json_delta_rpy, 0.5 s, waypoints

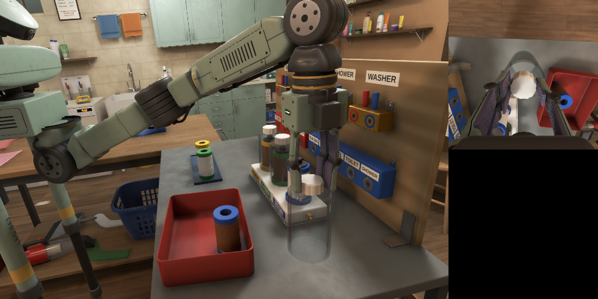R 779 -361 217, 0 -1 -100, -100 -9 0, 42. Base. Camera 597 -746 435, 9 93 -35, 99 -13 -9

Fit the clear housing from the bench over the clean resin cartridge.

{"arm": {"position": {"x": -7.1, "y": 94.8, "z": 97.6}, "rotation": {"roll": -5.7, "pitch": -12.3, "yaw": 0.6}, "grip": 0.28}, "base": {"forward": -0.1, "left": 0.0, "turn_left": 0.0}}
